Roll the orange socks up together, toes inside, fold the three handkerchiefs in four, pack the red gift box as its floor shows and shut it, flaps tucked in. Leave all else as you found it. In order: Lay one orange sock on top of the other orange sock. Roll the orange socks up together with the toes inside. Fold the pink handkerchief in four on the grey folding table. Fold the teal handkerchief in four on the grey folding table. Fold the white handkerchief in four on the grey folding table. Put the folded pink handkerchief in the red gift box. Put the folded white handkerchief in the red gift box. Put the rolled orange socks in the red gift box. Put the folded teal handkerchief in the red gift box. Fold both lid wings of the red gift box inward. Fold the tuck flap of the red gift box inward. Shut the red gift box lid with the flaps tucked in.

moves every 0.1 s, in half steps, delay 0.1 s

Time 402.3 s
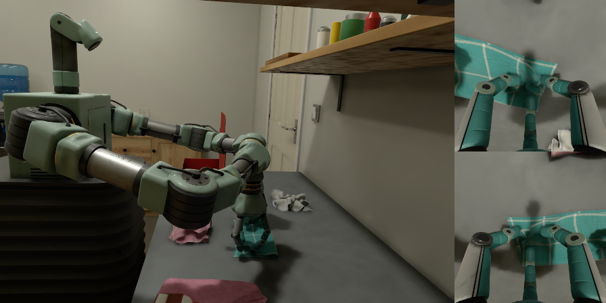C512 R516603448500600500562501579041t500471647i524514647m475514647e480549388 L520603491500600500428500569040t500528646i524486647m476486647e474548544

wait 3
R496488500 L496490502
R496478500500498500500 L495480503
R495464498500496500500 L493466503500502500500
R495456498502494499500 L489454505
R496456497502488499500 L486444509500506500500
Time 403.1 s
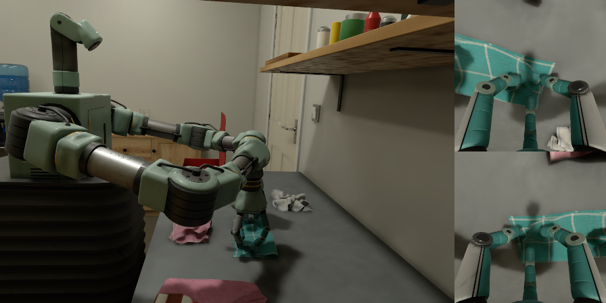C512 R515600448500600500561501579041t500471647i524514647m475514647e481548387 L520601491500600500428500570040t500528646i524486647m476486647e474546545

R497462499500482500500 L482438513500508500500
R502472499500472500500 L477438517500510500500
R505478502500464500500 L474438519500512500500
R510484502500458500500 L472446520498514501500
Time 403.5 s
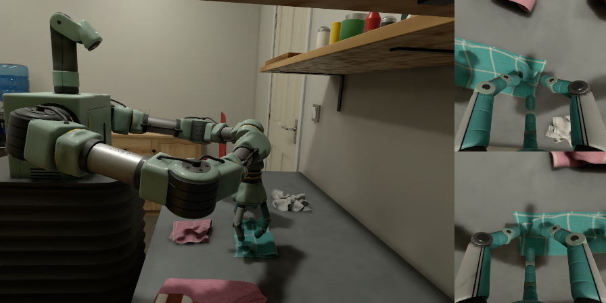C512 R515595448500600500552500585041t500471647i524514647m475514647e481544386 L517592493500600500431500573040t500528646i524486647m476486647e474541548

R512486503500454500500 L473452522500514500500
R515490504500452500500 L473462522500516500500
R515492504500452500500 L473466522500516500500
R515494504500454500500 L474474521500514500500
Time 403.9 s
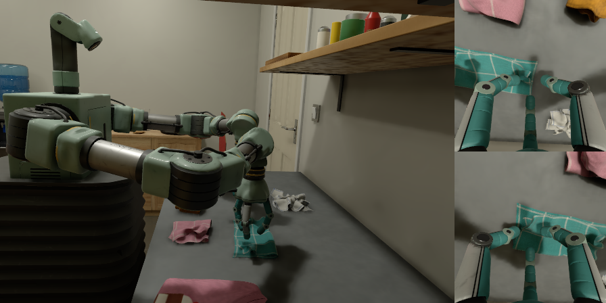C512 R518594448500600500530500595041t500471647i524514647m475514647e482540387 L513585496500600500437500578040t500528646i524486647m476486647e473536553

R513496505500458500500 L476478520500512500500
R511496506499464498500 L481484516500510500500
R509496505499474498500 L484488512500508500500
R504496503499484498500 L490494507500506500500
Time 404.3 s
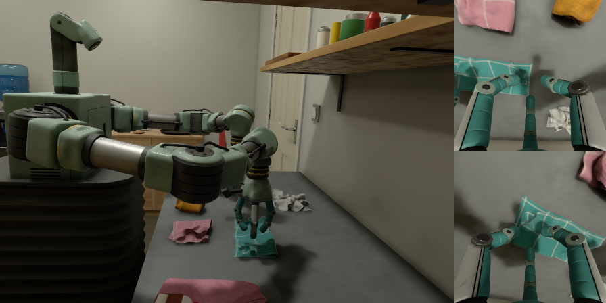C512 R520593449499600500511500599041t500471647i524514647m475514647e483538389 L510582499500600500442500581040t500528646i524486647m476486647e472534557

L493496503
R498498501500496500500
hold
hold
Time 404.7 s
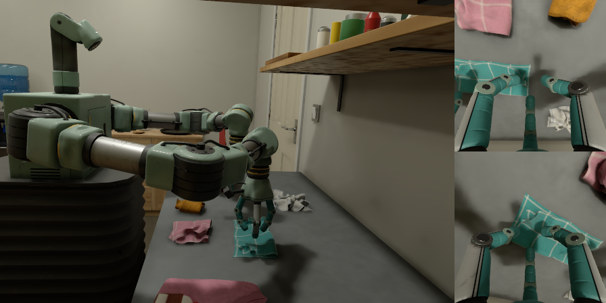C512 R520593449500600499503500600041t500471647i524514647m475514647e483537389 L509582499500600500444500583040t500528646i524486647m476486647e472533558

hold
R499500498502498499500t500504500i496498500m504498500
R500504496t500505500i495497500m505497500
R503510492502494499500t500505500m505497500
R503516492500494500500t500505500i495497500m505497500
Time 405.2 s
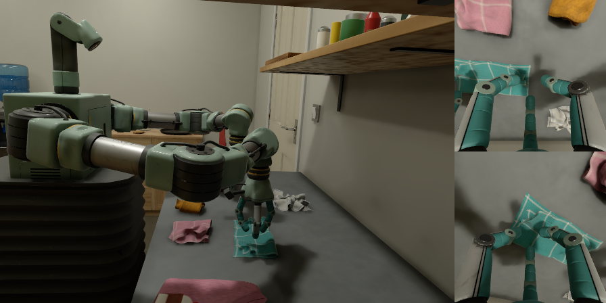C512 R521594449500600500502500600033t500475647i521512647m479512647e483538389 L509582500500600500444500583040t500528646i524486647m476486647e472533558

R504520494500494500500t500505500i495497500m505497500
R502524495500494500500t500505500i495497500m505497500
R501526497t500505500i495497500m505497500
R499526498t500505500i495497500m505497500
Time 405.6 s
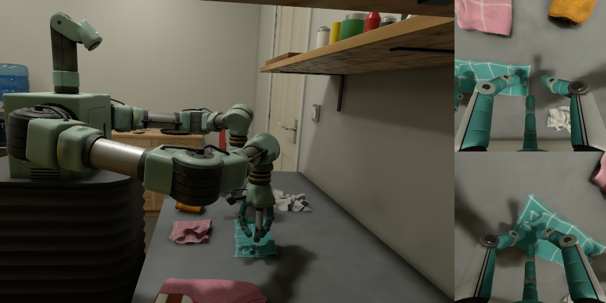C512 R522597448500600500499500600020t500481647i516509647m484509647e483539389 L509582499500600500444500583040t500528646i524486647m476486647e472533558

R497520499t500505500i495497500m505497500
R498514501t500505500i495497499m505497499
R498508501t500503500i498499499m502499499
Rt500504498i494496497m507496497
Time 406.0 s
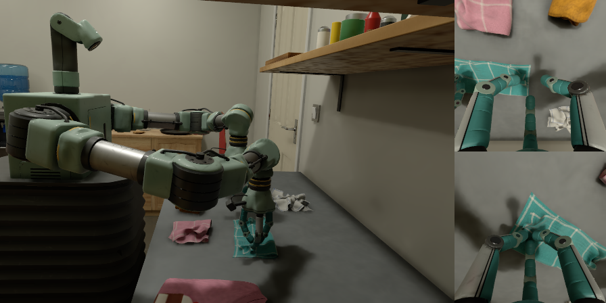C512 R522601448500600500498500600008t500488647i510506647m490506647e482542389 L509582499500600500444500583040t500528646i524486647m476486647e472533558

Rt500502500i499499500m501500500
Rt500504499i496498498m505498498
Rt500507497i492496495m508495495
Rt500499501i501501501m499501501
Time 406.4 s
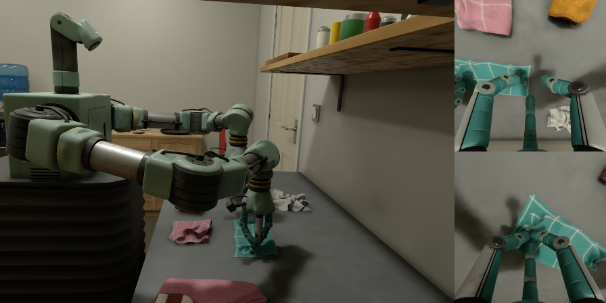C512 R522601448500600500498500600001t500491646i507504645m493504645e482542389 L509582499500600500444500583040t500528646i524486647m476486647e472533558

Rt500498501
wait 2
Rt500494499
hold
Rt500494499
Rt500492500
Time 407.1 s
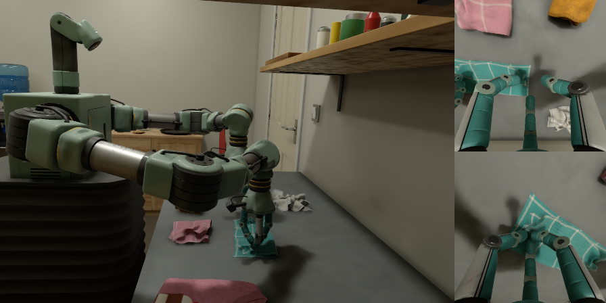C512 R522601448500600500498500600007t500485646i509505646m492505647e482542389 L509582499500600500444500583040t500528646i524486647m476486647e472533558

Rt500491501
Rt500490501
Rt500489501
Rt500489501
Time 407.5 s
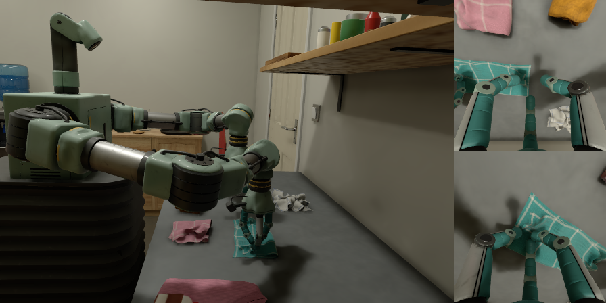C512 R522601448500600500498500600014t500474646i509505646m492505647e482542389 L509582499500600500444500583040t500528646i524486647m476486647e472533558

Rt500489500
Rt500489500
Rt500489500
Rt500491500
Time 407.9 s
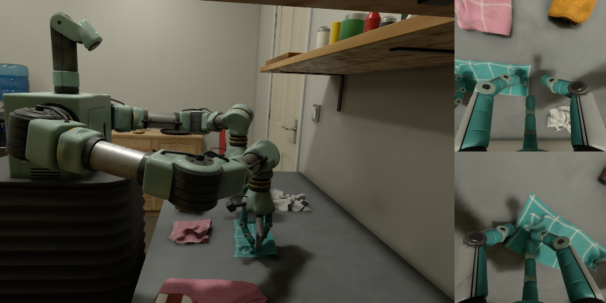C512 R522601448500600500498500600023t500460647i509505646m492505647e482542389 L509582499500600500444500583040t500528646i524486647m476486647e472533558

Rt500495500
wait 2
R497500499
R497502499
R497508499502500499500
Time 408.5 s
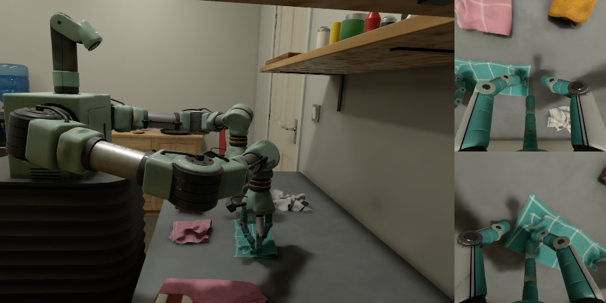C512 R522601448500600500498500600028t500453647i509505646m492505647e482542389 L509582499500600500444500583040t500528646i524486647m476486647e472533558

R497512499
R497514499
R498514501
R498512501
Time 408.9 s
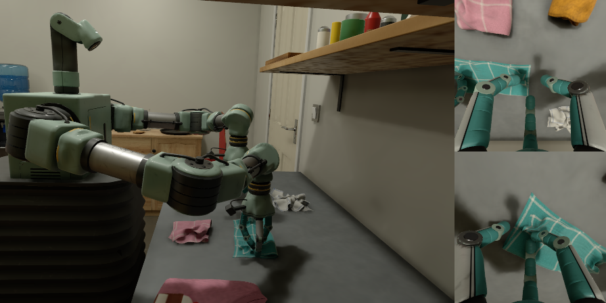C512 R522604448500600501498499600028t500453647i509505646m492505647e482544389 L509582499500600500444500583040t500528646i524486647m476486647e472533558

R496510502
hold
hold
hold
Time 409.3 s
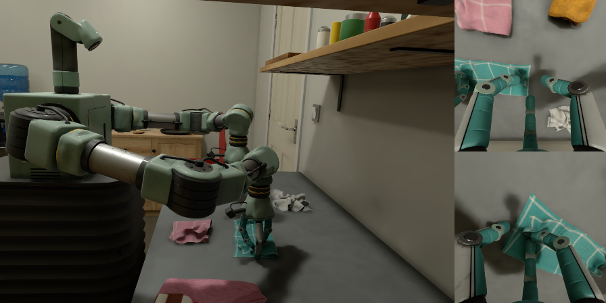C512 R522605448500600501498499600028t500453647i509505646m492505647e482545389 L509582499500600500444500583040t500528646i524486647m476486647e472533558

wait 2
R497498499
R499500498
hold
R500500500
R500500500501500502500
R500502500
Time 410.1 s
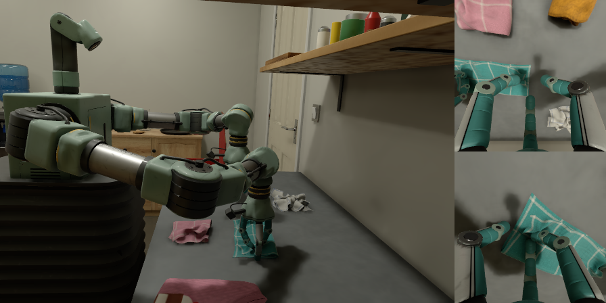C512 R522606448500600501498499600028t500453647i509505646m492505647e482545389 L509582499500600500444500583040t500528646i524486647m476486647e472533558

hold
R498502501
R498502501
R500502500
R500504500
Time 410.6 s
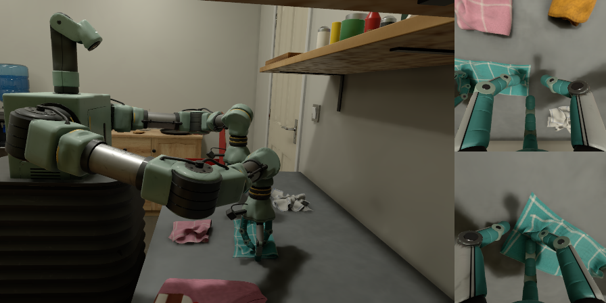C512 R522606448499600502498498600027t500453647i509505646m492505646e482545389 L509581499500600500444500583040t500528646i524486647m476486647e472533558

R497498499
Rt500500499
hold
hold
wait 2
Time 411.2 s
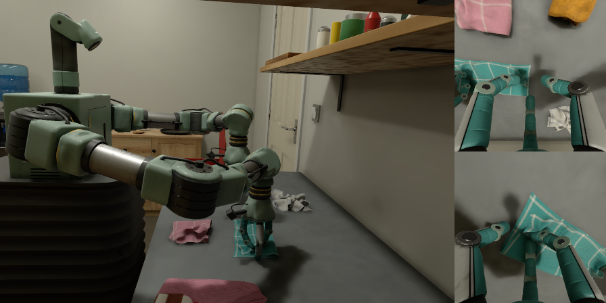C512 R522606448499600501498498600027t500453646i509505646m492505646e482545389 L509582499500600500444500583040t500528646i524486647m476486647e472533558

Rt500500501
R498498501501500497500
hold
hold
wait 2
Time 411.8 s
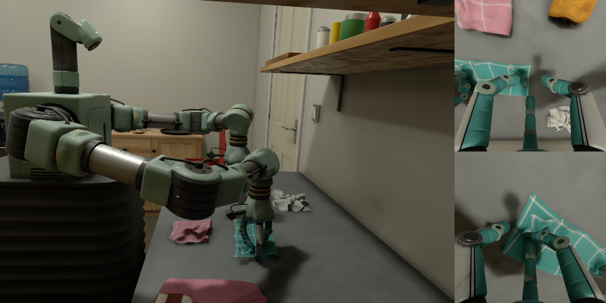C512 R522606448500600502498498600028t500453647i509505646m492505646e482546389 L509582499500600500444500583040t500528646i524486647m476486647e472533558

Rt500512500
hold
Rt500513499
Rt500513498
Rt500512498
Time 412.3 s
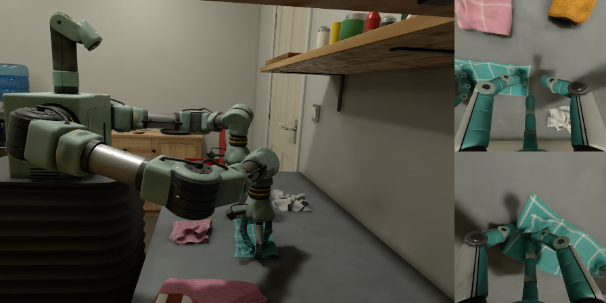C512 R522606448501600502498498600022t500463647i509505646m492505646e482546389 L509582499500600500444500583040t500528646i524486647m476486647e472533558

Rt500502500
Rt500495501
Rt500493501
hold
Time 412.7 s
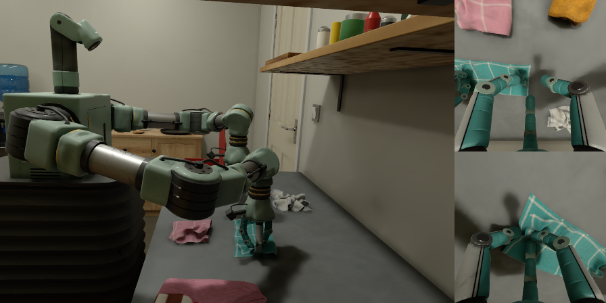C512 R522606448501600502498498600015t500472646i509505646m492505646e482546389 L509582499500600500444500583040t500528646i524486647m476486647e472533558

Rt500498500
hold
hold
Rt500509500
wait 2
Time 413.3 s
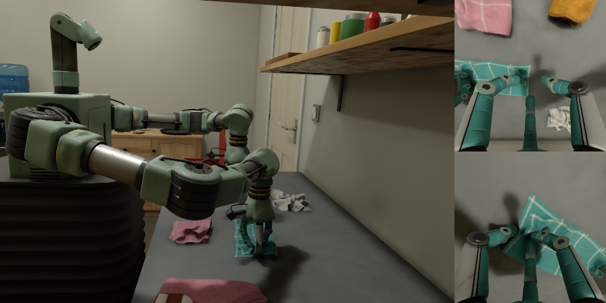C512 R522606448501600502498498600019t500467646i509505646m492505646e482546389 L509582499500600500444500583040t500528646i524486647m476486647e472533558

hold
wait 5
Rt500507501
hold
Rt500508500
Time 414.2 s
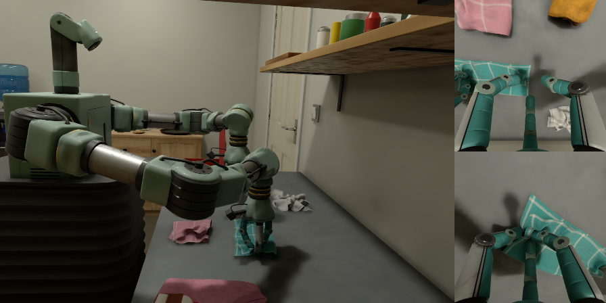C512 R522606448501600502498498600012t500477647i509505646m492505646e482546389 L509582499500600500444500583040t500528646i524486647m476486647e472533558

Rt500509499
Rt500510498
Rt500509497
Rt500503498
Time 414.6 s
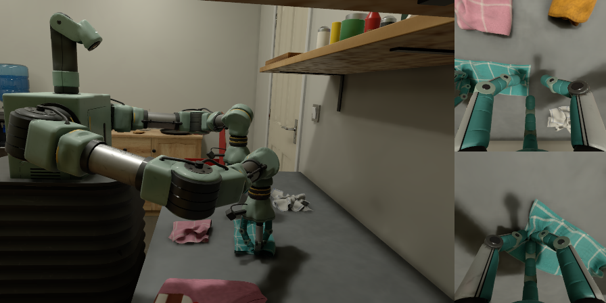C512 R522606448501600502498498600006t500487647i509505646m492505647e482546389 L509582499500600500444500583040t500528646i524486647m476486647e472533558

Rt500498500
Rt500496501
hold
hold
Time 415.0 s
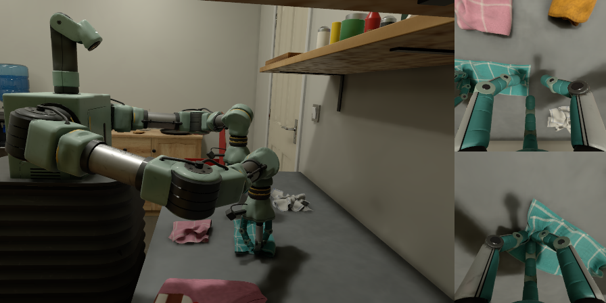C512 R522606448501600502498498600006t500486647i509505646m492505647e482546389 L509582499500600500444500583040t500528646i524486647m476486647e472533558

R497500499t500505500i496498500m504497500
hold
Rt500506500i496497500m504497500
R497500499t500507499i495497499m505496499
Rt500502499i494496499m506496499
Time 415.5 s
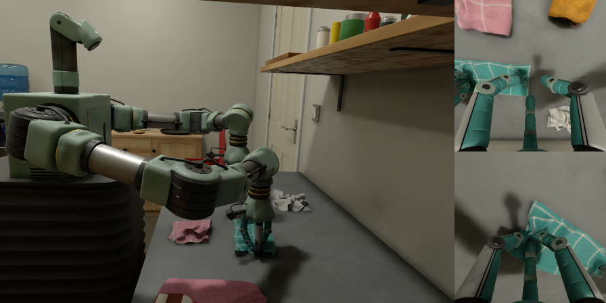C512 R522606448501600502498498600003t500488648i507504648m494504648e482546389 L509581499500600500444500583040t500528646i524486647m476486647e472533558

Ri493496499m504497499
R498500501t500509496i492495495m508495495
Rt500516492i485491489m516491489
R497500499t500522489i479488483m523487483
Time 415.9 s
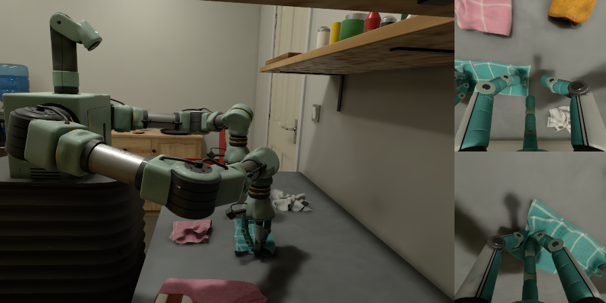C512 R522606448501600502498498600001t500488648i505504648m495503648e482545389 L509582500500600500444500583040t500528646i524486647m476486647e472533558

Rt500522488i478486482m523486482
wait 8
R498492501
R496486502498500501500
R496474502496498502500
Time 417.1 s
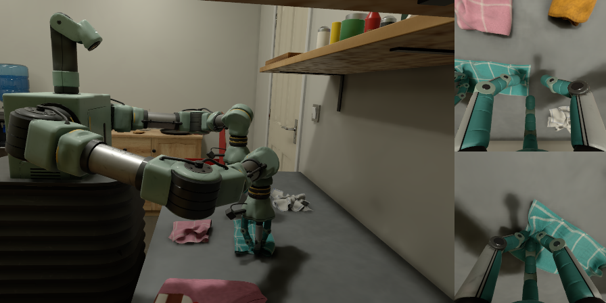C512 R522606448501600502498498600000t500489648i505504648m495504648e482545388 L509582499500600500444500583040t500528646i524486647m476486647e472533558

R496464502
R498456501496496502500
R498450501498494501500
R500446500498492501500
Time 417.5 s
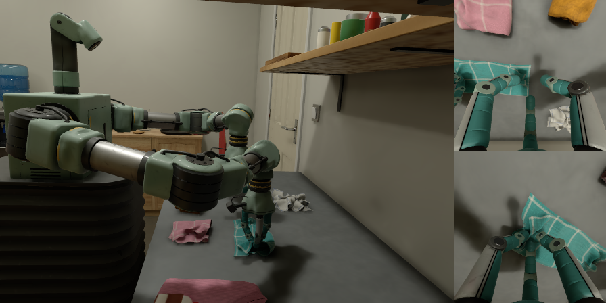C512 R522602448500600500497500600000t500489648i505504648m495504648e482542389 L509582499500600500444500583040t500528646i524486647m476486647e472533558

R500444500500492500500
R500444500500490500500
R502446499500490500500
R502448499500488500500
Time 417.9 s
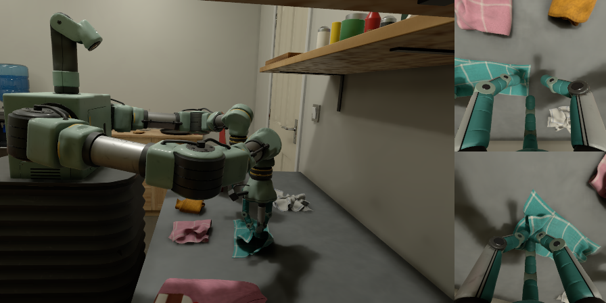C512 R522593448499600500492500600000t500489648i505504648m495504648e483536389 L509582499500600500444500583040t500528646i524486647m476486647e472533558

R504452498500488500500
R502460499500488500500
R502468499
R499480498500494500500
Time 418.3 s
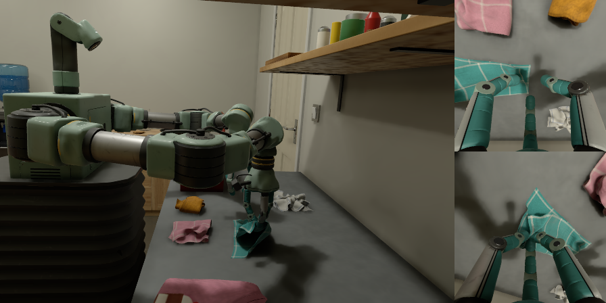C512 R523586448499600500486500599000t500489648i505504648m495504648e484531390 L509582499500600500444500583040t500528646i524486647m476486647e472533558

hold
hold
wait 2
R497504499499502498500
R497512499499504498500
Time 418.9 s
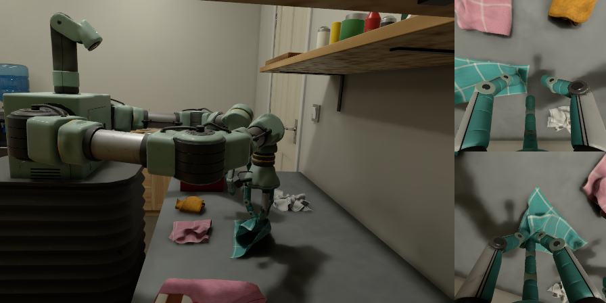C512 R523584448499600500484500599000t500489648i505504648m495504648e484529389 L509582499500600500444500583040t500528646i524486647m476486647e472533558

R496524497499506498500
R496534497502510499500
R496542495502510499500
R495548494502512499500
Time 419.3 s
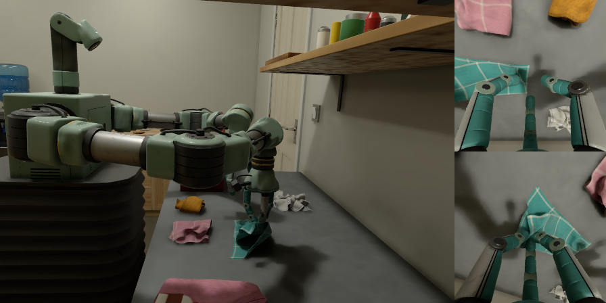C512 R523587447500600500487500599000t500489648i505504648m495504648e484532389 L509582499500600500444500583040t500528646i524486647m476486647e472533558

R495552494499512498500
R496554495500512500500
R494550496500510500500
R495546498500508500500
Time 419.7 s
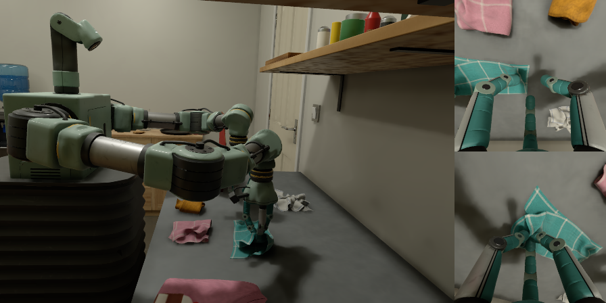C512 R523595447500600500493500600000t500489648i505504648m495504648e483537388 L509582499500600500444500583040t500528646i524486647m476486647e472533558

R495538498500508500500
R495530498
R497518499
hold
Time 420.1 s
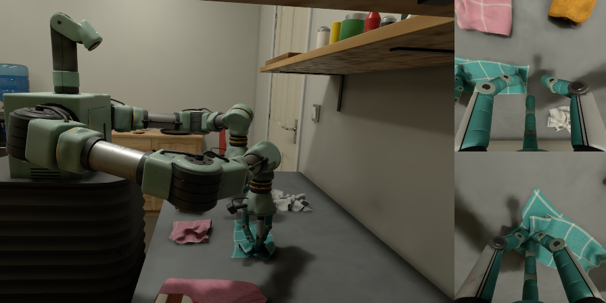C512 R522602446500600500498500600000t500489648i505504648m495504648e482542388 L509582499500600500444500583040t500528646i524486647m476486647e472533558

hold
hold
hold
Rt500495499i505502500m495502500
hold
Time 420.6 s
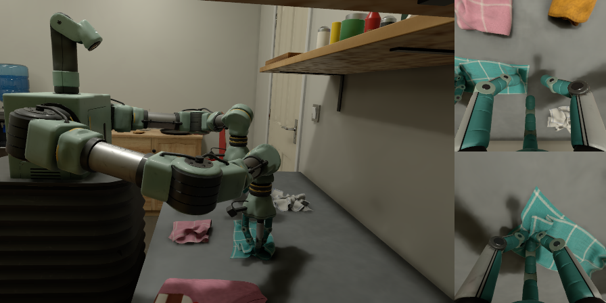C512 R522604446500600500498500600000t500489648i505504648m495504648e482543388 L509582499500600500444500583040t500528646i524486647m476486647e472533558

Rt500488503i504501500
Rt500485504i501500499m499501499
Rt500485504
Rt500487502
